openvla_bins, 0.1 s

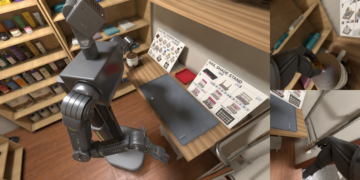R 126 352 723, 11 65 75, 96 14 -26, 81, tips 13 -10 103, 18 89 104, 3 90 105, -11 90 102, -24 88 86. L -39 -391 1352, 10 65 75, 12 74 -66, 23, tips 13 -22 104, 20 -58 105, 5 -58 105, -8 -36 47, -19 -35 43. Base. Camera 925, -11 -65 -75

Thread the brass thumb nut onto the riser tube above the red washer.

128 128 128 128 128 128 255 128 128 128 128 128 128 128 128 128 128 128 128 128 128 128 129 130 130 128 128 128 26 128 128 128 128 128 128 128 128 128 128 128 128 128 128 128 128 128 128
